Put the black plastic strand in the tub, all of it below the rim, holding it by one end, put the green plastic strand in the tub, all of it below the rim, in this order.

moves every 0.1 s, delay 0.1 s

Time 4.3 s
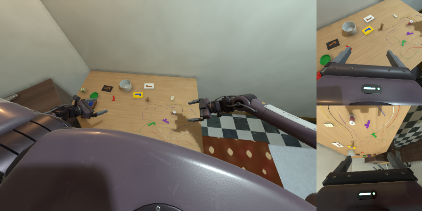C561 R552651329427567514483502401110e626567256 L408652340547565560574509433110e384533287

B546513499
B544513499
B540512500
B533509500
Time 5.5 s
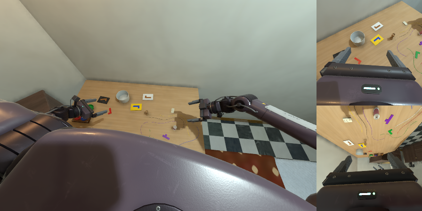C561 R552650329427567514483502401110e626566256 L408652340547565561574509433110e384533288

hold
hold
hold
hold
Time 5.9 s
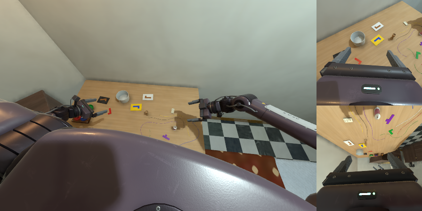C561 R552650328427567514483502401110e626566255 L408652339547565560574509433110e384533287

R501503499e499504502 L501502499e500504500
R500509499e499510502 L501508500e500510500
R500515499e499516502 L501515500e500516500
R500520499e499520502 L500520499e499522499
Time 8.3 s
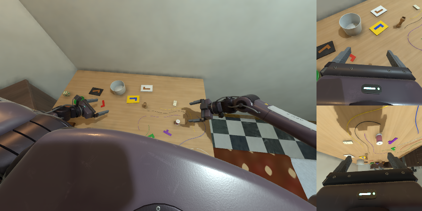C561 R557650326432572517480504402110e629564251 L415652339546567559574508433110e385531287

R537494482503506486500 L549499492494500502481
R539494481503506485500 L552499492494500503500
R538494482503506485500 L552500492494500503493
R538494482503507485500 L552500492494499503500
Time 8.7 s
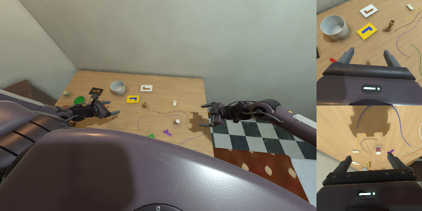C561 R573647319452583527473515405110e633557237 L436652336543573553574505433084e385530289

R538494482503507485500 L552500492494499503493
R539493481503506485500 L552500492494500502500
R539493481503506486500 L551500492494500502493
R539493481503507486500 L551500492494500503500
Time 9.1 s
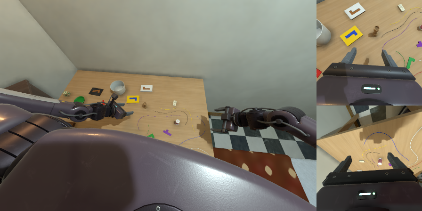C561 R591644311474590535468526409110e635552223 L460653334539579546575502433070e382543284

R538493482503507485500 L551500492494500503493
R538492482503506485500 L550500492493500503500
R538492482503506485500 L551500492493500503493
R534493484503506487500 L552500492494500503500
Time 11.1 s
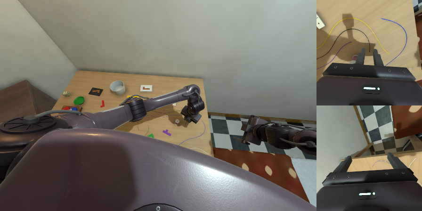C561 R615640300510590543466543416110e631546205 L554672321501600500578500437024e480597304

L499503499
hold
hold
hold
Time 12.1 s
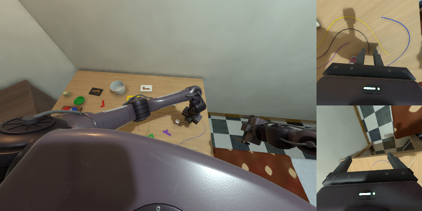C561 R615640300510590543466543416110e631546205 L554673321500600500578500437024e481596304

L499499499500500500497
L499501499
L498503498
L498504497
L498504498
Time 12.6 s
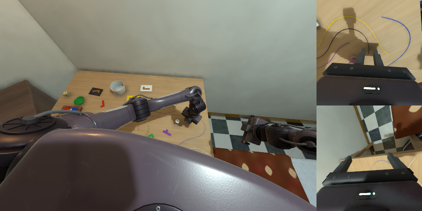C561 R614640300510590543466543416110e631546205 L554674320500600500578500437024e481597304

L498504498
L498504498
L499505499
L499505499
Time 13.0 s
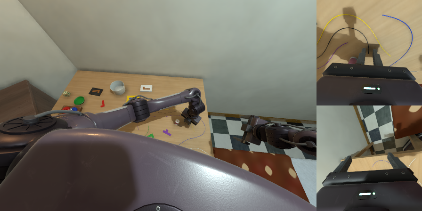C561 R615640300510590543466543416110e631546205 L554677320500600500578500437021e481597303

L499504499
L499504499
L499504499
L499504499
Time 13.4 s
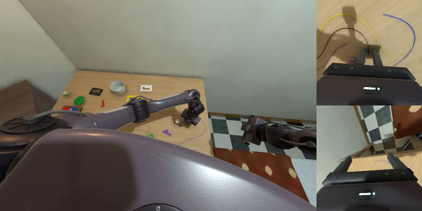C561 R615640300510590543466543416110e631546205 L554679320500600500578500437021e481597303

L498505499
L499499499
hold
L499499500
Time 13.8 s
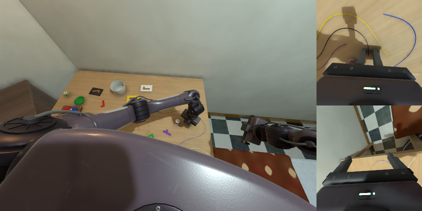C561 R615640300510590543466543416110e631546206 L554679320500600500578500437021e481597303

hold
hold
hold
L499501499
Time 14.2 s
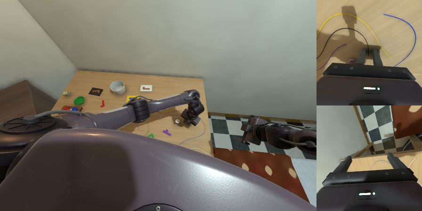C561 R615640300510590543466543416110e631546205 L554679320500600500578500437021e481597303

L499502499500500500479
hold
hold
hold
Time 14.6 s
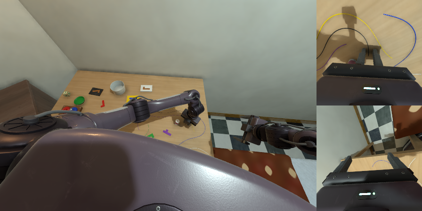C561 R615640300510590543466543416110e631546206 L554679320500600500578500437021e481597303

hold
hold
L498502499
hold
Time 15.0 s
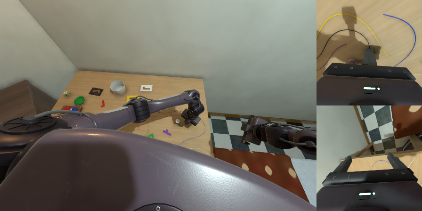C561 R615640300510590543466543416110e631546206 L554679320500600500577500437000e482597303

hold
hold
L498490500
L497479500
L497475501
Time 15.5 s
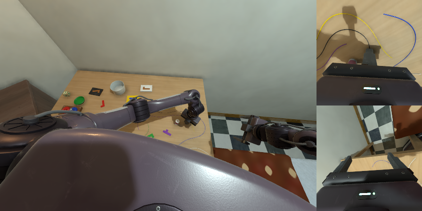C561 R615640300510590543466543416110e631546205 L554676320500600500578500437000e481597304

L497478502501500499500e500481520
L495480502e499469530
L492481503499500501500e500468526
L491475505500497499500e493472524
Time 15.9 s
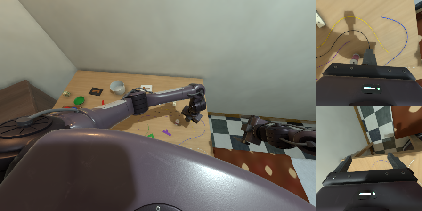C561 R615640300510590543466543416110e631546205 L552667321501600501577500437000e479587314

L490464507503492494500e479475526
L487456509505489491500e469473527
L484454511506488490500e466468526
L482455514506487489500e465463524
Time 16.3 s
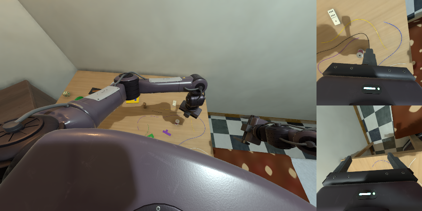C561 R614640300510590543466543416110e631546205 L548651324510599507585495447000e466575325

L481455515506487489500e465460520
L479455516506487490500e464456516
L478455517506487490500e465453511
L476455516505487493500e472452506
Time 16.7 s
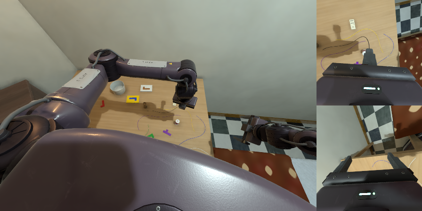C561 R615640300510590543466543416110e631546205 L539631332523595520592485464000e450555332

Re500501502 L475455515502486497500e480448502
L475455516501485499500e486444497
L475455517501485500500e487444492
L475455516501485500500e486448488
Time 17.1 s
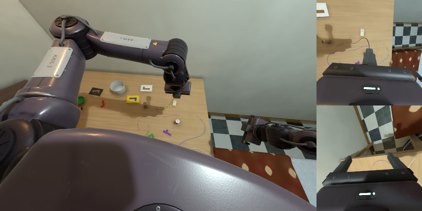C561 R615640300510590543466543416110e631546205 L529611339523593530597481484000e441531331

L475456515501485500500e486450484
L475457514501485500500e488452480
L476459513501485500500e490455477
L477460512501486500500e491458474
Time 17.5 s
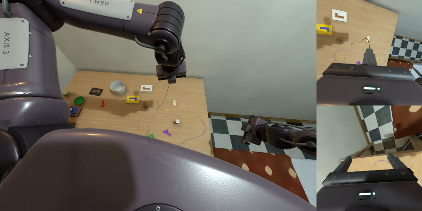C561 R615640300510590543466543416110e631546205 L518592345516592536598481507000e435510322

L477462512501487500500e491461472
L476464512501487500500e491469474
L474468513501487500500e490477477
L470476514501486500500e489485482
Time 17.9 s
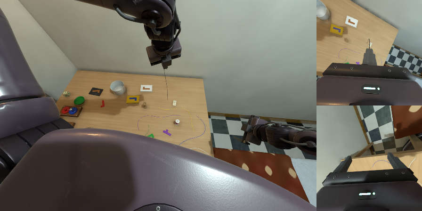C561 R615640300510590543466543416110e631546205 L508576351508592539594480526000e430496310

L467485516501485499500e488494489
L464492517502485499500e487500494
L461497518502484500500e487502495
L459499519501484500500e489498492
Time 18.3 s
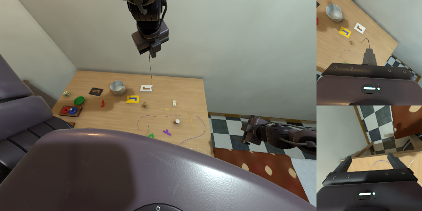C561 R615640300510590543466543416110e632546205 L494570358500591542586478546000e423495306

L456498520501485500500e487499491
L454498520502485500500e484504494
L451499521502485500500e484508497
L450499523501485500500e485508498
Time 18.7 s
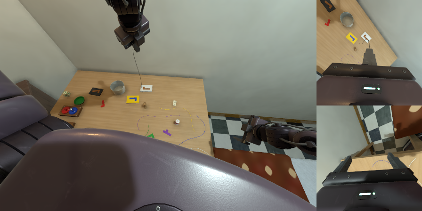C561 R615640300510590543466543416110e632546205 L477570366492590543574477563000e418495303

L450499523501484500500e487508498
L451499522502485500500e489508499
L451498522502485500500e490508499
L453498520502485499500e494507501
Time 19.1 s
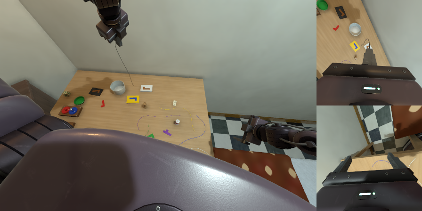C561 R615640300510590543466543416110e632546205 L453570378481589541555475580000e410500301

L457498518502485500500
L463498516501486500500
L471499513501489500500
L475500511501493500500
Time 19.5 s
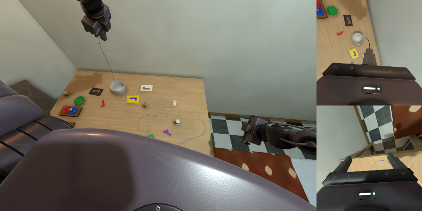C561 R615639300510590543466543416110e632546205 L435569386473589537536474589000e409502302

L476500510
L481499507
hold
hold
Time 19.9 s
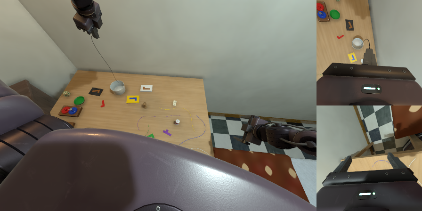C561 R615639300510590543466543416110e632546205 L426569389472589536533473591000e407504302

L501499499
hold
L500499499500499500500
hold
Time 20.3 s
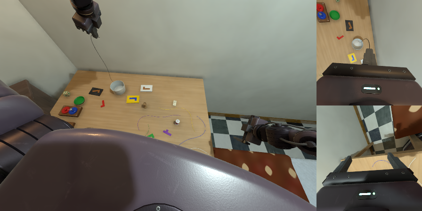C561 R615639300510590543466543416110e632546205 L426569390472589537533473591000e407504302

hold
hold
hold
hold
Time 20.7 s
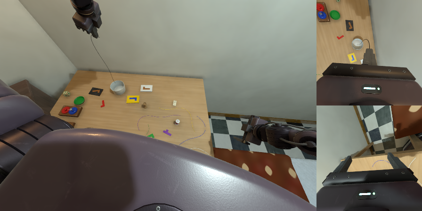C561 R615639300510590543466543416110e632546205 L427569390471589536532473591000e408504302

hold
hold
hold
hold
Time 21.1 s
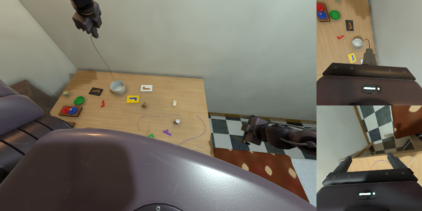C561 R615639300510590543466543416110e632546205 L427569390471589536532473591000e408504302

hold
hold
hold
hold
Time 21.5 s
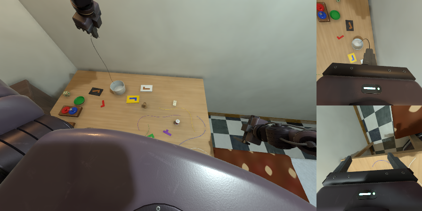C561 R615639300510590543466543416110e632546205 L427569390471589536532473591000e408504302

hold
hold
hold
hold
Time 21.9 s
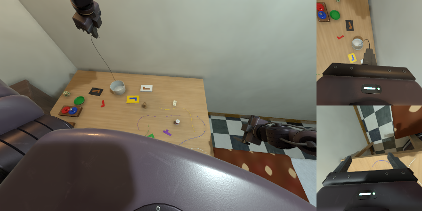C561 R615639300510590543466543416110e632546205 L427569390471589536532473591000e408504302

hold
L499511499
L496523500
L483529507
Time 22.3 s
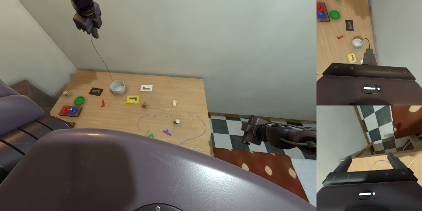C561 R615639300510590543466543416110e632546205 L426572390471589536532473591000e407506303

L472529515500501500500e490522508
L473529525499505500500e495526514
L483528531498508501500e503526519
L503527524498512503500e507524520
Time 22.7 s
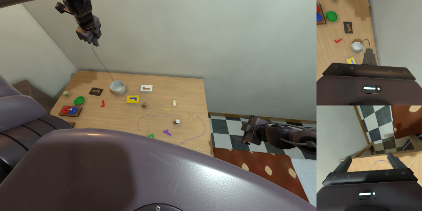C561 R615639300510590543466543416110e632546205 L417585398473589536536475590000e405516308

L523528512498516504500e507520516
L533527496498517504500e502518510
L534526481498517504500e496515503
L528527470498517503500e490511496
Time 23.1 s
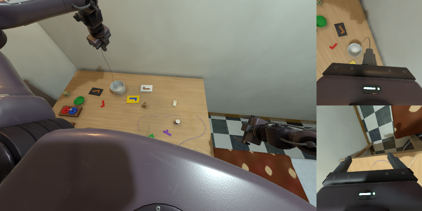C561 R615640300510590543466543416110e632546204 L426598401476589538557481580000e404524312

L520527463497516503500
L509527459497516503500
L498527458498516503500e473524479
L486527460498515503500e468531470
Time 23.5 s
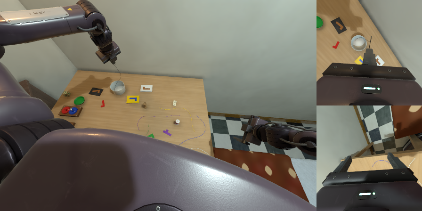C561 R615640300510590543466543416110e632546205 L433611386482590540577487563000e395531305

L476526464498515504500e469531464
L467525471498515504500e472530460
L461525480498515503500
L458525493498514503500
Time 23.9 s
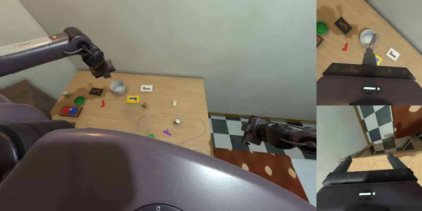C561 R615639300510590543466543416110e632546205 L422622372486590541590494544000e383545287

L457525504498514504500
L461525515499515504500
L467524525499515504500
L477523534499515504500
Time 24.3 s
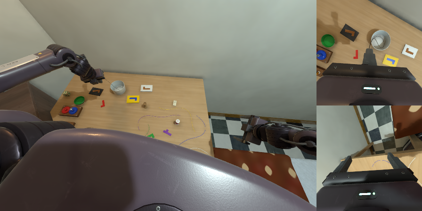C561 R615639300510590543466543416110e632546205 L406632374490590541596499526000e381548281

Re500499501 L488523540499515504500e518495539
L502524540499515504500e524500544
L516525535499515503500e528502543
L530521526500514503500e526506535
